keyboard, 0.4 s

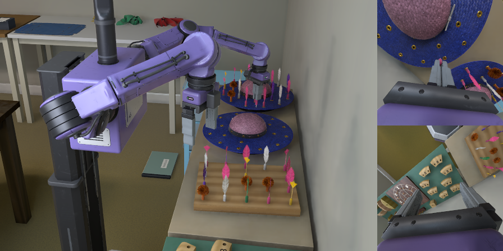R 31 527 1002, 0 100 0, 54 0 84, 94. L 313 810 1884, 0 100 -1, -58 0 82, 6. Base. Camera 965, 0 45 89, 100 0 0

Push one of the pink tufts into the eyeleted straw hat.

L> d1 f14 w13 q1 x6
